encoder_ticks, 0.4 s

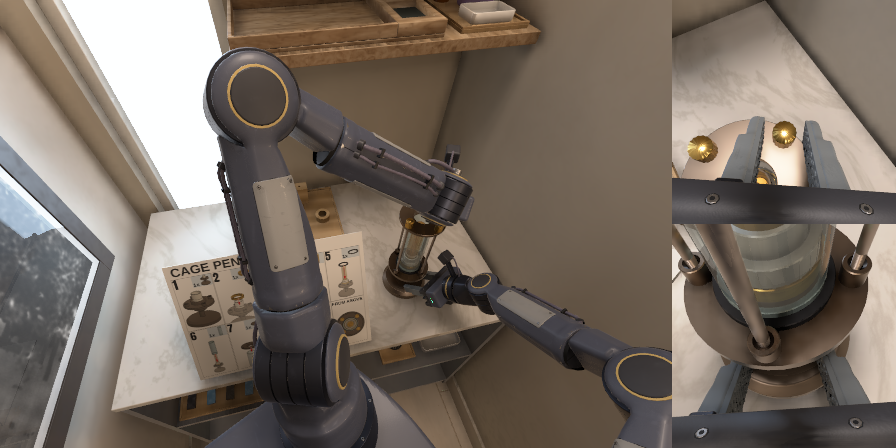R joints -18 91 24 64 3 22 -82, 454 288 767, -8 71 -70, 99 11 0, 50. L joints 45 17 52 122 -97 48 -82, 490 322 1030, 60 35 -72, 51 -86 0, 30. Torso joints 531. Base. Head 54 50. Camera 17 63 1541, 38 52 -77, 81 -59 0
1842,3079,2324,2780,2088,2297,1117,50,2565,2246,2638,3435,946,2596,1111,30,531,0,0,2048,2661,2617

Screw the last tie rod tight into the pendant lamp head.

1838,3086,2317,2776,2086,2297,1120,50,2604,2248,2670,3333,1220,2595,850,30,531,0,0,2048,2659,2616
